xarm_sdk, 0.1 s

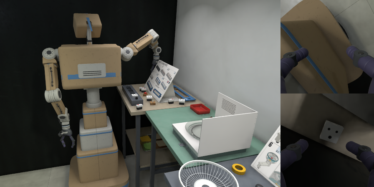R 297 -630 975, -1 4 -100, -45 89 4, 58, tips 0 -38 146, 0 37 147. L -55 225 508, -18 -2 -98, 53 84 -11, 58, tips 0 38 146, 0 -37 147. Base. Camera -1533 46 1454, 91 -26 -34, -27 -96 1
right.set_servo_cartesian([297.2, -629.8, 975.2, 177.7, 0.8, -153.4])
right.set_gripper_position(390)
right.move_thumb(0.0, -37.6, 146.2)
right.move_index(0.0, 36.8, 146.8)
left.set_servo_cartesian([-55.4, 225.0, 508.3, -173.5, -7.9, 146.9])
left.set_gripper_position(392)
left.move_thumb(0.0, 37.7, 146.3)
left.move_index(0.0, -37.0, 146.7)
base.move(0.0, 0.0, 0.0)

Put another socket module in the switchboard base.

right.set_servo_cartesian([297.9, -625.3, 952.1, 178.1, 1.0, -159.2])
right.set_gripper_position(391)
right.move_thumb(0.0, -36.7, 145.7)
right.move_index(0.0, 37.1, 146.8)
left.set_servo_cartesian([-55.6, 225.0, 508.2, -173.5, -7.8, 146.9])
left.set_gripper_position(396)
left.move_thumb(0.0, 38.3, 145.9)
left.move_index(0.0, -38.1, 146.7)
